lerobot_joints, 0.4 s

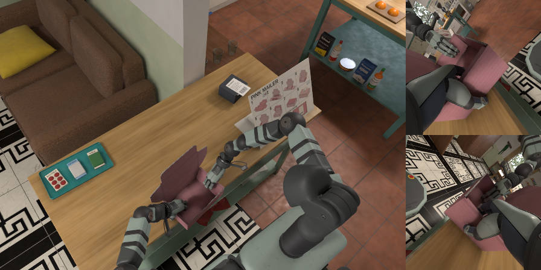R joints 95 26 35 87 0 -29 -117, 447 -93 852, 0 7 -100, -18 98 7, 19, tips 14 29 103, 18 60 105, 4 61 105, -10 61 102. L joints 57 44 100 93 48 -3 -136, 431 111 833, 1 -1 -100, -9 100 -2, 55, tips 13 -11 104, 17 -76 105, 3 -82 104, -11 -69 102. Torso joints 817. Base. Camera 47 333 2120, 42 -36 -83, -59 -81 5
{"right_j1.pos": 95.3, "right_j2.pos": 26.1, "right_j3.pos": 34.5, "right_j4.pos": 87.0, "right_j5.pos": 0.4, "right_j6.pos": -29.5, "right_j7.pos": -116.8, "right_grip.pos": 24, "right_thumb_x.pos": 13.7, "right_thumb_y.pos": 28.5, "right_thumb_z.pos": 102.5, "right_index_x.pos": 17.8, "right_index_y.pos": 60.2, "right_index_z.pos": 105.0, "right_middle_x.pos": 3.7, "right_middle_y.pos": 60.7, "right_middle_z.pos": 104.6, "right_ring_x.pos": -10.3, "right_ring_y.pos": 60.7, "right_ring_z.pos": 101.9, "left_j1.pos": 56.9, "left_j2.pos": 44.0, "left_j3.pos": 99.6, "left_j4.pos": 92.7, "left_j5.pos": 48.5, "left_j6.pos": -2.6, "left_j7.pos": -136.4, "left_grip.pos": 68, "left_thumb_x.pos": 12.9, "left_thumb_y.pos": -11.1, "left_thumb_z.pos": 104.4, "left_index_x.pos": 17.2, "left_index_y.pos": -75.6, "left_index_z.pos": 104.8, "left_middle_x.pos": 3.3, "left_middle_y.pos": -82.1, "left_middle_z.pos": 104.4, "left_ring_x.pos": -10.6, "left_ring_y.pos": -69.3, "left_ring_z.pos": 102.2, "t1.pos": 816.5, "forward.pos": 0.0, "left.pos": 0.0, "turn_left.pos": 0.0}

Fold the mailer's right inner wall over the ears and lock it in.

{"right_j1.pos": 93.4, "right_j2.pos": 26.5, "right_j3.pos": 34.5, "right_j4.pos": 84.3, "right_j5.pos": -0.4, "right_j6.pos": -31.3, "right_j7.pos": -117.2, "right_grip.pos": 4, "right_thumb_x.pos": 14.9, "right_thumb_y.pos": 41.3, "right_thumb_z.pos": 98.5, "right_index_x.pos": 17.4, "right_index_y.pos": 46.7, "right_index_z.pos": 102.0, "right_middle_x.pos": 3.7, "right_middle_y.pos": 55.2, "right_middle_z.pos": 103.6, "right_ring_x.pos": -10.3, "right_ring_y.pos": 57.8, "right_ring_z.pos": 101.9, "left_j1.pos": 57.1, "left_j2.pos": 43.0, "left_j3.pos": 98.5, "left_j4.pos": 91.2, "left_j5.pos": 49.7, "left_j6.pos": -1.6, "left_j7.pos": -136.5, "left_grip.pos": 51, "left_thumb_x.pos": 12.9, "left_thumb_y.pos": -9.3, "left_thumb_z.pos": 104.4, "left_index_x.pos": 17.1, "left_index_y.pos": -69.5, "left_index_z.pos": 104.9, "left_middle_x.pos": 3.4, "left_middle_y.pos": -77.7, "left_middle_z.pos": 105.1, "left_ring_x.pos": -10.6, "left_ring_y.pos": -69.4, "left_ring_z.pos": 102.2, "t1.pos": 815.3, "forward.pos": -0.1, "left.pos": 0.0, "turn_left.pos": 0.0}
